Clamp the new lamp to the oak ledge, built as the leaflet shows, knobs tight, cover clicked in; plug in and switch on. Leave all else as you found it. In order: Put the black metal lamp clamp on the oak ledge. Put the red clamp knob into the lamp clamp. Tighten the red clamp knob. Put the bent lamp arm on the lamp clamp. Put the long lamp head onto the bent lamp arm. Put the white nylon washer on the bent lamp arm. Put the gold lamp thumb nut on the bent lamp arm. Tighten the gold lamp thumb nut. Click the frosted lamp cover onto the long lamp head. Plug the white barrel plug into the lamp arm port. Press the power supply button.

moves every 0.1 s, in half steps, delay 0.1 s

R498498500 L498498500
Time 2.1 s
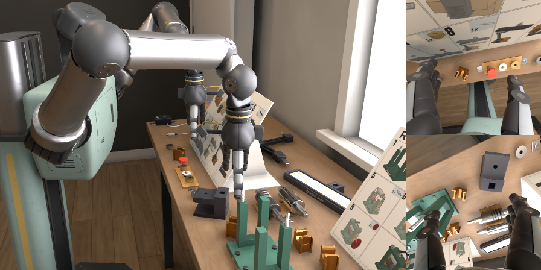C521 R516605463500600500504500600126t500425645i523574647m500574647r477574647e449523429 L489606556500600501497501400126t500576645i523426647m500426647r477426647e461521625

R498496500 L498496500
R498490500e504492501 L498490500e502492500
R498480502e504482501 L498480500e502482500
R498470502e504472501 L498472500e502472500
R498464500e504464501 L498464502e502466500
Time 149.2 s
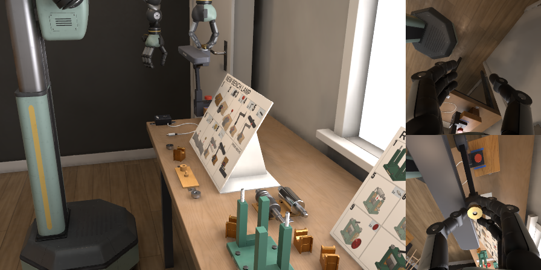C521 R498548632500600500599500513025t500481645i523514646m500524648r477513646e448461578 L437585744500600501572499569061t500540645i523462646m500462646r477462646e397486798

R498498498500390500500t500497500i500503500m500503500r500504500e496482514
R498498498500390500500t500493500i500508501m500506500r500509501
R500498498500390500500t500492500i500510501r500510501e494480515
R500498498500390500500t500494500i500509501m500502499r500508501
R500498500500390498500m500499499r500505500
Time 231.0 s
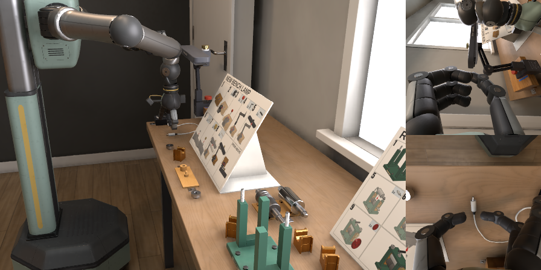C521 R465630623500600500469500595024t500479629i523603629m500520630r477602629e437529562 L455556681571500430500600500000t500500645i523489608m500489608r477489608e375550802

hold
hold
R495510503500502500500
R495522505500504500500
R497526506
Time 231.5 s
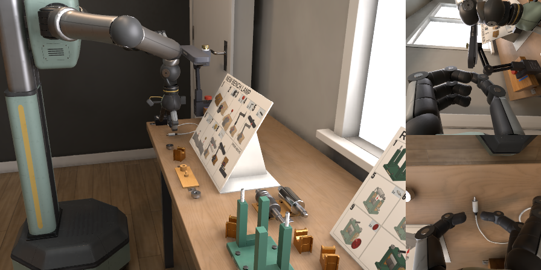C521 R465631623500600500471501596024t500479629i523603629m500520630r477602629e437530563 L455556681571500430500600500000t500500645i523489608m500489608r477489608e375551802

R497524504
R497524504
R498522502502500500500
R498514500
hold
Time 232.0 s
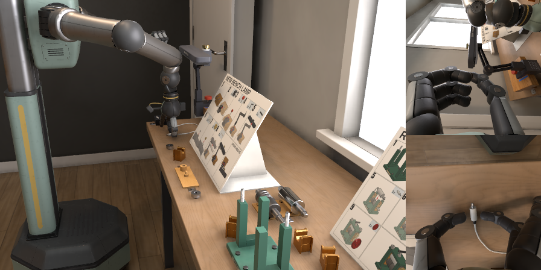C521 R465638624500600500472500596024t500479629i523603629m500520630r477602629e438533564 L455556681571500430500600500000t500500645i523489608m500489608r477489608e375551802

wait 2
Rt500499500
hold
Rt500503500m500497500
Rt500505500m500495500
hold
R498500500t500504500m500495500
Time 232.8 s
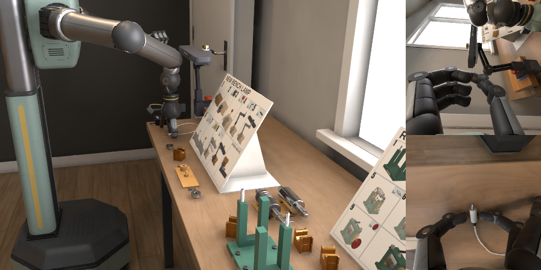C521 R465639624500600500472500596018t500481629i523603629m500517630r477602629e437533564 L455556681571500430500600500000t500500645i523489608m500489608r477489608e375551802

R498502500t500503500m500495500
Rt500503500m500495500
Rt500503500m500495500
Rt500503500m500500501
R498500500t500500499i500499501m500498499r500499501
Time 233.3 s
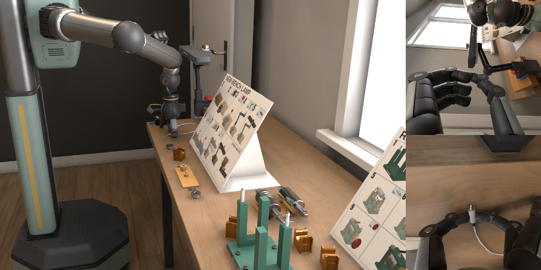C521 R465639624500600500472500596009t500485629i523603629m500511630r477602629e437533564 L455556681571500430500600500000t500500645i523489608m500489608r477489608e375550802

Rt500502498i500495504m500494497r500495504
Rt500504497i500494505m500491495r500494505
Ri500494505r500494505
Rt500505498i500494505m500492496r500494505
Ri500494505r500494505
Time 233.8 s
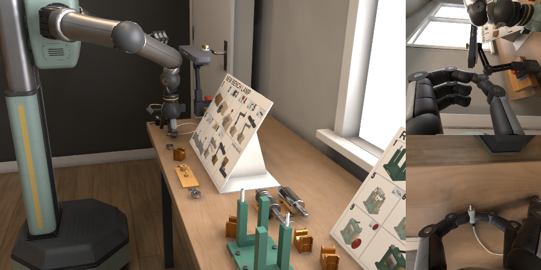C521 R465639624500600501472499596007t500485628i523599632m500509630r477599632e437533564 L455556681571500430500600500000t500500645i523489608m500489608r477489608e375551802

R500502498i500494505r500494505
R500502498t500506498i500494505m500492496r500494505
hold
Ri500494505m500491496r500492506
Ri500492506
hold
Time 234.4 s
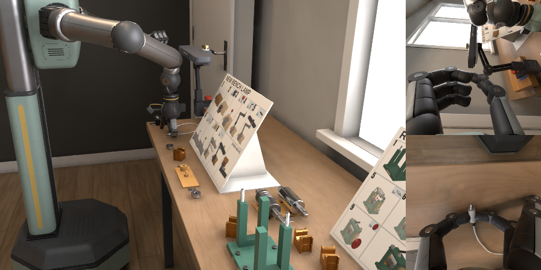C521 R465638624500600502472498596006t500486628i523596635m500510630r477596635e437533564 L455556681571500430500600500000t500500645i523489608m500489608r477489608e375550802

hold
Lt500504502i500499505m500499504r500498505
Lt500522507i500484524m500491521r500483524
Lt500546508i500448535m500467537r500450536
Lt500559502i500424522m500450533r500420519
Lt500556495i500431501m500448517r500432502
